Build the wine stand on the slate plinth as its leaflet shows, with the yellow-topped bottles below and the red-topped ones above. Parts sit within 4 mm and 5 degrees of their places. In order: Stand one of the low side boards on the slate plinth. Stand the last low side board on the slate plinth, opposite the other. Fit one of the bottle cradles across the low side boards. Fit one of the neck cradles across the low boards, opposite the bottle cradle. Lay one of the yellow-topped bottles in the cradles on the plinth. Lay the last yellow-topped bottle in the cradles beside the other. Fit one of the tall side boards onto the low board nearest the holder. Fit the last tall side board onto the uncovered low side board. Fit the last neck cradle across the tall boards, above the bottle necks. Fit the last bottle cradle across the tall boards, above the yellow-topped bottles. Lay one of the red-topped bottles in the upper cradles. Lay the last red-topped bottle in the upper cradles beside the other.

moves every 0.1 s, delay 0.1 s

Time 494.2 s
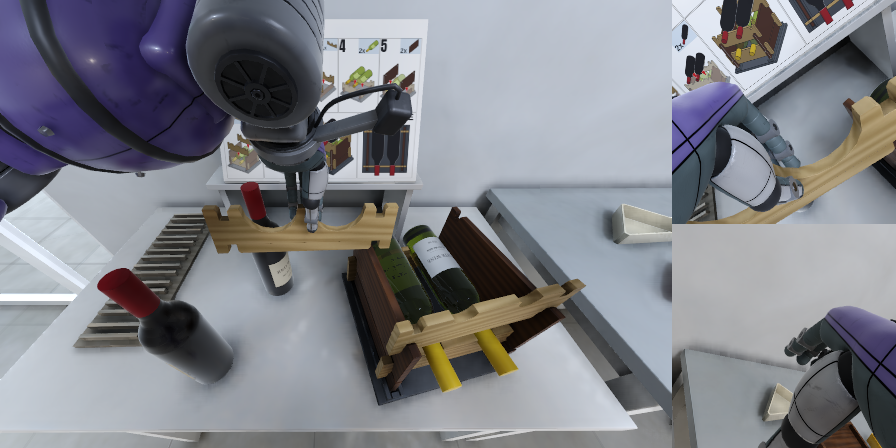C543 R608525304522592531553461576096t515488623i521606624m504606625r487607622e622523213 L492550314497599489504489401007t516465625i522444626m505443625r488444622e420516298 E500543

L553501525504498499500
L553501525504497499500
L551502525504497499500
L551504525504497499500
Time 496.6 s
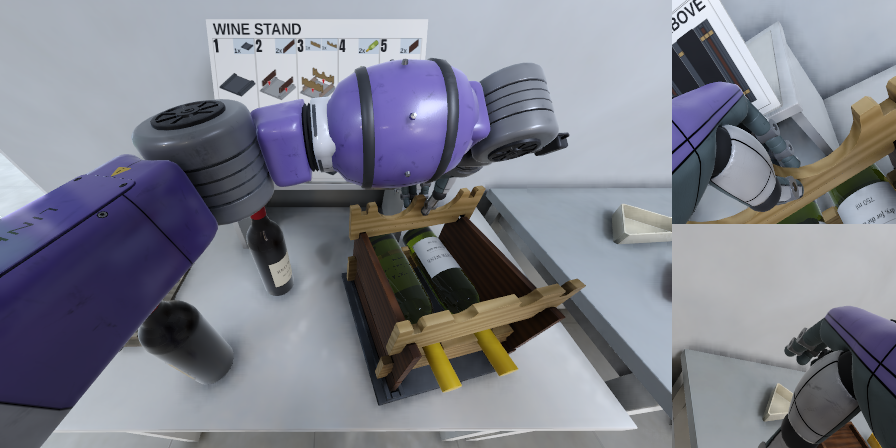C543 R608525304522592532553461576096t515488623i521606624m504606625r487607622e622523213 L540563337502600501517501401007t516465625i522444626m504443625r488444622e469522302 E500543

L500509500
L500510500
L500508500
L500504500
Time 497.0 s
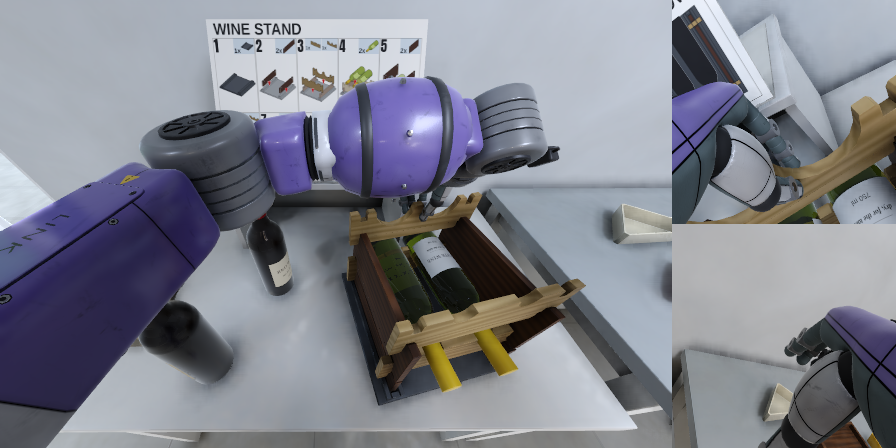C543 R608525304522592532553461576096t515488623i521606624m504606625r487607622e622523213 L540567337501600501517501401007t515465625i522444626m504443625r487444622e469524302 E500543

hold
hold
Lt500485495i499509497m500502499e500497500
Lt500495499i500503499m500501500r500501500
L500500500t500501500i500499500m500499500r500499500e500493500
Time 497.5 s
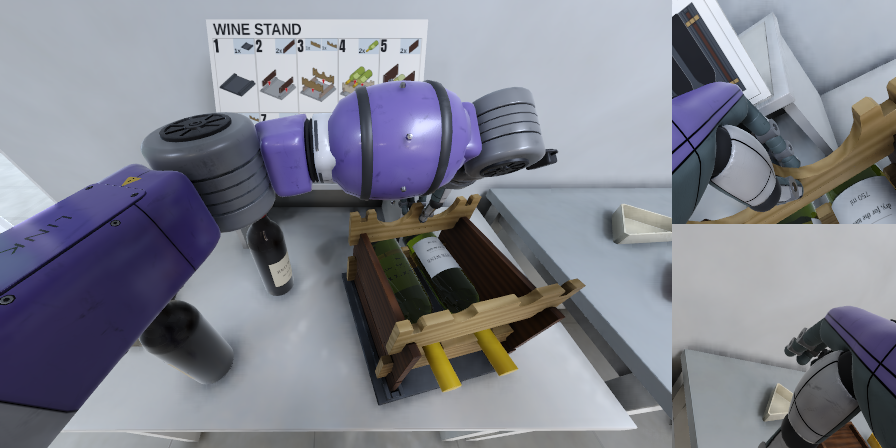C543 R608525304522592532553461576096t515488623i521606624m504606625r487607622e622523213 L540568337502600501517501401007t515465625i522444626m504443625r487444622e469524302 E500543

Lt500501500i500499500r500498500e498490499
L500499500t500501500i500498500m500498500r500498500
L500497500t500502500i500498500m500497500r500497500
L500491500t500505499i500494499m500494500r500494500
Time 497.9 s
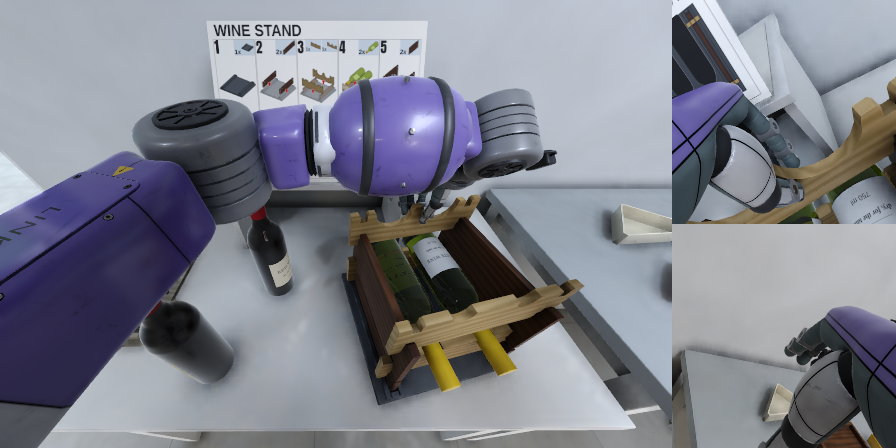C543 R608525304522592532553461575096t515488623i521606624m504606625r487607622e622523213 L540568337501600502517501401011t515468625i522442627m504442625r487442622e469522302 E500543

L500481500t500509499i499489499m500489500r500491500
L499473500t500513499i499485499m500486500r500485500e500478498
L496471498t500515500i499484500m500484500r500483500e495472497
L485473493499502498500t500516500i500484500m500483500r500487500e478474500
